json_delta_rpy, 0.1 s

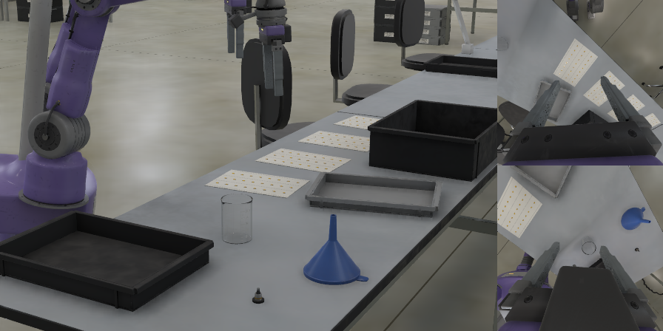R 405 -430 331, 4 -2 -100, -5 -100 2, 80. L 409 -68 357, 0 0 -100, 0 100 0, 80. Camera -120 -2162 692, 25 92 -29, 97 -26 0

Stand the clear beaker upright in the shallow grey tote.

{"right": {"position": {"x": -11.0, "y": -2.1, "z": -17.8}, "rotation": {"roll": -0.4, "pitch": -2.2, "yaw": -3.2}}}
